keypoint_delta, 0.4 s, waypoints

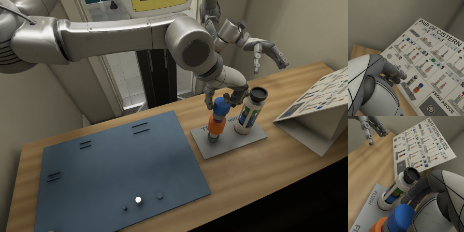R 124 391 348, -1 100 -1, 98 1 20, 51, tips 13 17 134, 25 85 136, 7 84 135, -11 43 71. L 375 467 602, 23 46 -86, -97 0 -26, 104, tips 9 10 133, 25 -112 135, 6 -113 135, -11 -113 131. Base. Camera 600, -3 79 61, 100 3 0

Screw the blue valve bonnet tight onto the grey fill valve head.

R502498499521500458479500546t500500500i500500500m500500500r500500500 L501501500499499500499500500i500500500m500500500 B500500500
